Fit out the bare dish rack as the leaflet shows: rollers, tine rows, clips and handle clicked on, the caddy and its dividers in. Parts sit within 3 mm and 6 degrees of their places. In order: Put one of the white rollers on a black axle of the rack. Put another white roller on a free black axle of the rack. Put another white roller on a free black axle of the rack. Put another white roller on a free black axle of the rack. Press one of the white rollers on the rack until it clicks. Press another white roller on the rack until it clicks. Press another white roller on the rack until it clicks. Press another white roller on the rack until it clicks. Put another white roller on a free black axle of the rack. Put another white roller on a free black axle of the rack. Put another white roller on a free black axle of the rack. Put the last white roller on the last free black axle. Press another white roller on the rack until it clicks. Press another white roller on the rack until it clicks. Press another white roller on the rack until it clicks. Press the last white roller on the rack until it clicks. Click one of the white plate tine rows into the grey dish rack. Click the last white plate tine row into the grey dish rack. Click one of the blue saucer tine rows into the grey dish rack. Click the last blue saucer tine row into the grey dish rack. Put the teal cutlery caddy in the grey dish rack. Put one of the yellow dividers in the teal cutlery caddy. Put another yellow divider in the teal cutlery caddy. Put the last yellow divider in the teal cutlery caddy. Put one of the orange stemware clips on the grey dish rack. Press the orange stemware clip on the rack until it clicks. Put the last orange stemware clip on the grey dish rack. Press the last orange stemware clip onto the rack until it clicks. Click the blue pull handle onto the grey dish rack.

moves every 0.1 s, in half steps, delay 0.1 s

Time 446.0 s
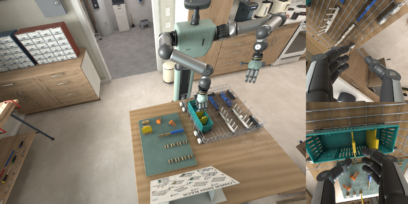C549 R562713413498599487522488403021t500480645i523519647m500519647r477519647e500613455 L661680448502596471559522578036t500527645i523474646m500474646r477474647e708609523

R378502471501502498500e415498517
R378502471501502498500e426500518
R380502470e431500521
R378502471502500499500
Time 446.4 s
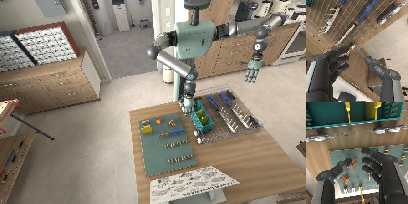C549 R536714406499599489521489403021t500480645i523519647m500519647r477519647e482613459 L661680448502596471559522578036t500527645i523474646m500474646r477474647e708609523

R378500469502502499500
R376502470501502498500
R376502470
R376502470
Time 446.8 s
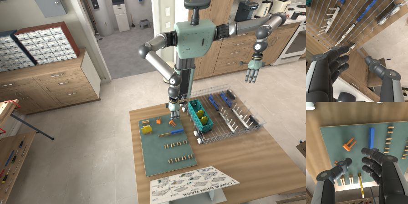C549 R509715399500599490520490403021t500480645i523519647m500519647r477519647e469615465 L661680448502596471559522578036t500527645i523474646m500474646r477474647e709609523

R378502471502502499500
R378502469e479528508
R384500469499502498500e488532501
R384502471
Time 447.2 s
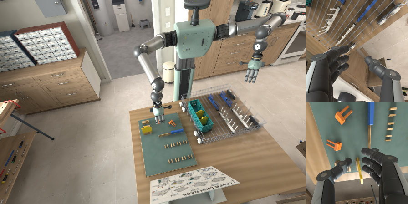C549 R482715392501600491519491402021t500480645i523519647m500519647r477519647e463620467 L661680448502596471559522578036t500527645i523474646m500474646r477474647e708609523

R400500475500500500500
R424498481
R461498492
hold
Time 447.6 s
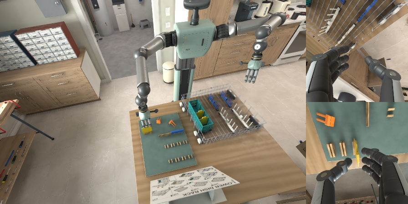C549 R462716386502600492519491402021t500480645i523519647m500519647r477519647e465623465 L661680448502596471559522578036t500527645i523474646m500474646r477474647e708609523

hold
hold
R501498502
hold
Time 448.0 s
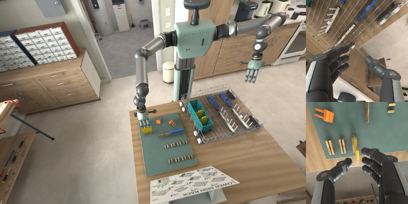C549 R462716386501600491519491402021t500480645i523519647m500519647r477519647e465623465 L661680448502596471559522578036t500527645i523474646m500474646r477474647e708609523

R501514502500502500500
R502538501
R504552501500502500500
R502552501
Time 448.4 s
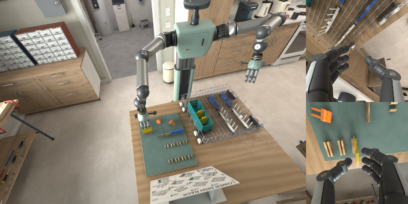C549 R463723386501600492518491402021t500480645i523519647m500519647r477519647e466627464 L661680448502596471559522578036t500527645i523474646m500474646r477474647e708609523

R499536502
hold
R501500502
R501498504
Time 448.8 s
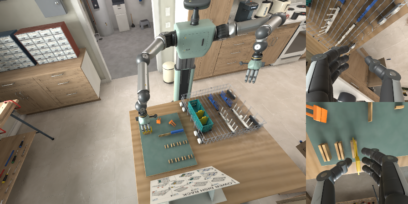C549 R463728386501600491518491402021t500480645i523519647m500519647r477519647e467630464 L661680448502596471559522578036t500527645i523474646m500474646r477474647e708609523

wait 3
R501498504
hold
R501496504
hold
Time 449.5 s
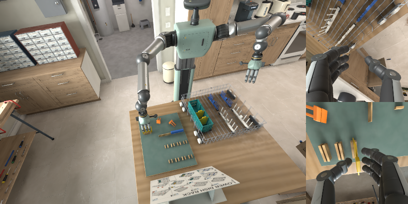C549 R463728386501600491518491402021t500480645i523519647m500519647r477519647e467630464 L661680448502596471559522578036t500527645i523474646m500474646r477474647e708609523

hold
Rt500502500i500498500m500498500r500498500
Rt500505500i500494500m500494500r500495500
hold
Rt500505500i500494500m500494500r500495500
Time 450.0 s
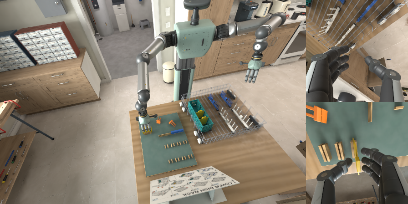C549 R463728386501600491518491402016t500482645i523516647m500516647r477516647e467630464 L661680448502596471559522578036t500527645i523474646m500474646r477474647e708609523

Rt500505500i500494500m500494500r500495500
Rt500505500i500494500m500494500r500495500
Rt500505500i500494500m500494500r500495500
Rt500503500i500494500m500497500r500495500
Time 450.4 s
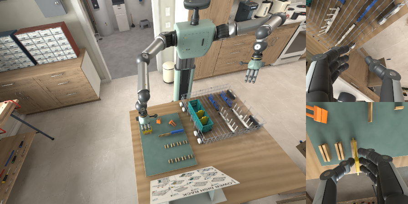C549 R463728386501600491518491402005t500487645i523509647m500510647r477510647e467630464 L661680448502596471559522578036t500527645i523474646m500474646r477474647e708609523

Rt500499500m500499499r500495500
R501496502t500504498i500498499m500496498r500499499
R501480504t500508497i500497498m500494498r500498499
R501458504t500513495i500496498m500493498r500497498
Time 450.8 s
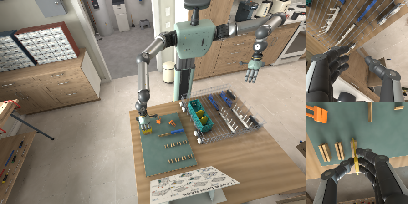C549 R463727386501600491518491402003t500487645i523506647m500508647r477507647e467629464 L661680448502596471559522578036t500527645i523474646m500474646r477474647e708609523

R499430504t500512495i500496498
R499410504i500495497m500493497r500495498
R501396504i500494497m500493497
R503396503
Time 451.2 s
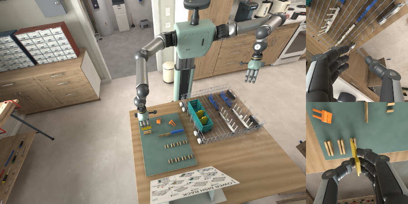C549 R463714386501600491518491402000t500491644i523506647m500507647r477508646e465623465 L661680448502596471559522578036t500527645i523474646m500474646r477474647e708609523

R501406504
R501426504
R499460504e517478495
R499486504
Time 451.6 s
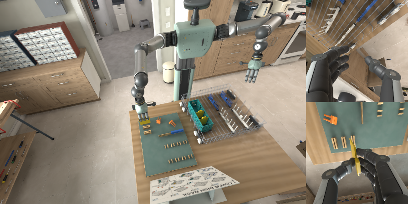C549 R463693386501600491518491402000t500491644i523505646m500506647r477507646e467612466 L661680448502596471559522578036t500527645i523474646m500474646r477474647e708609523

hold
hold
R527500515499500498500
R557500528
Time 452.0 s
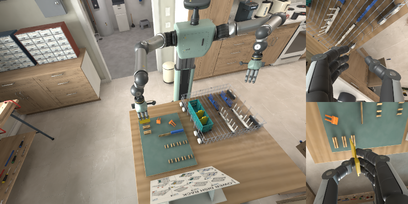C549 R464693386501600491518491402000t500491644i523505646m500506647r477507646e466612467 L661680448502596471559522578036t500527645i523474646m500474646r477474647e708609523

R581498540497500497500
R598498548497500497500t500508497r500494498
R607498552496500495500e480492518
R609498551498500494500e495480512
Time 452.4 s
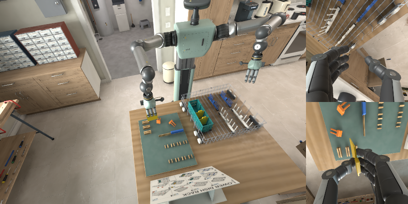C549 R483693394503599489518489402000t500490644i523505646m500506647r477507647e458610473 L661680449502596471559522578036t500527645i523474646m500474646r477474647e708609523

R611498551498500494500e505482503
R609500551498500494500e509492495
R607500552498500494500
R607500552
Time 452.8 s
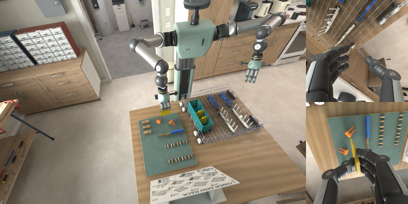C549 R504693404507599487517486402000t500490644i523505646m500506647r477507647e459607474 L661680448502596471559522578036t500527645i523474646m500474646r477474647e708609523

R607500552496498495500
R609498549496498495500e534496478
R609498551498500494500e545492473
R609500551498500494500e550494472
